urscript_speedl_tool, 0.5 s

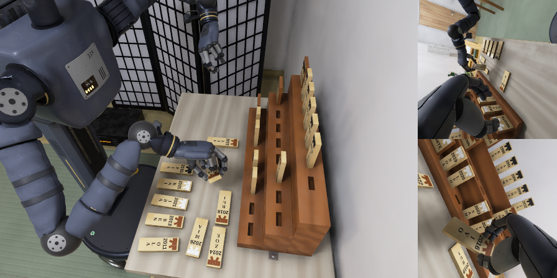R -22 670 453, 39 86 -34, 91 -30 28, 30, tips 15 24 124, 23 69 125, 6 69 125, -10 42 56, -22 42 51. L 5 588 847, 48 84 -24, 45 0 89, 44, tips 15 -17 124, 24 -76 125, 7 -76 125, -9 -40 66, -21 -39 59. Base. Camera 1585, -4 76 65, 100 5 0

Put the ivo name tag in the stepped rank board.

speedl(in_tool([-0.025, 0.100, -0.065, -0.41, -0.40, -0.42]), a=5) # right
rq_move(215) # right
set_thumb([0.000, 0.000, 0.000]) # right
set_index([0.000, 0.000, 0.000]) # right
set_middle([0.000, 0.000, 0.000]) # right
set_ring([0.000, 0.000, 0.000]) # right
set_little([0.000, 0.000, 0.000]) # right
speedl(in_tool([0.000, 0.000, 0.000, 0.00, 0.00, 0.00]), a=5) # left
rq_move(138) # left
set_thumb([0.000, 0.000, 0.000]) # left
set_index([0.000, 0.000, 0.000]) # left
set_middle([0.000, 0.000, 0.000]) # left
set_ring([0.000, 0.000, 0.000]) # left
set_little([0.000, 0.000, 0.000]) # left
set_base([0.000, 0.000, 0.000])
